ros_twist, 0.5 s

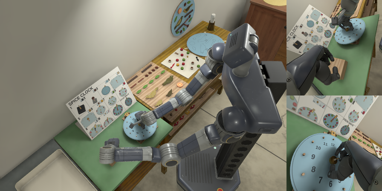R 522 -30 45, 0 0 -100, 54 -84 0, 19, tips 17 23 107, 17 70 108, 7 44 67, -10 42 58, -21 40 53. L 615 220 157, 0 0 -100, -14 99 0, 9, tips 17 -30 106, 18 -64 108, 7 -44 74, -10 -40 66, -21 -39 60. Base. Camera 353 739 1296, 11 -62 -77, -99 -9 -7

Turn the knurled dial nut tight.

right_twist: {linear: {x: 0.006, y: -0.002, z: 0.001}, angular: {x: 0.00, y: 0.02, z: 2.04}}
right_gripper: {position: 0.019}
right_thumb: {thumb_x: 0.000, thumb_y: 0.000, thumb_z: 0.000}
right_index: {index_x: 0.000, index_y: 0.000, index_z: 0.000}
right_middle: {middle_x: 0.000, middle_y: 0.000, middle_z: 0.008}
right_ring: {ring_x: 0.000, ring_y: -0.003, ring_z: 0.009}
right_little: {little_x: 0.002, little_y: -0.001, little_z: 0.004}
left_twist: {linear: {x: 0.000, y: -0.001, z: 0.000}, angular: {x: 0.00, y: 0.00, z: 0.00}}
left_gripper: {position: 0.009}
left_thumb: {thumb_x: 0.000, thumb_y: 0.000, thumb_z: 0.000}
left_index: {index_x: 0.000, index_y: 0.000, index_z: 0.000}
left_middle: {middle_x: 0.000, middle_y: 0.000, middle_z: 0.000}
left_ring: {ring_x: 0.000, ring_y: 0.000, ring_z: 0.000}
left_little: {little_x: 0.000, little_y: 0.000, little_z: 0.000}
cmd_vel: {linear: {x: 0.000, y: 0.000}, angular: {z: 0.000}}
